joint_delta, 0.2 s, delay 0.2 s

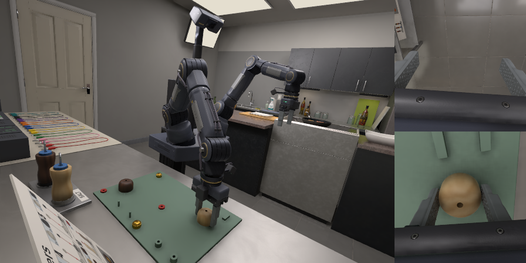R joints 13 47 -19 79 -7 47 70, 515 -417 886, 0 0 -100, 100 -1 0, 55. L joints -14 24 1 84 -20 78 20, 483 167 1139, 0 0 -100, 0 100 0, 110. Torso joints 573. Base. Camera 837 -842 1291, -67 70 -25, 70 70 11

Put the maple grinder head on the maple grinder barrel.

R498483498506498510497490 L500500500500500500500500 B500500500
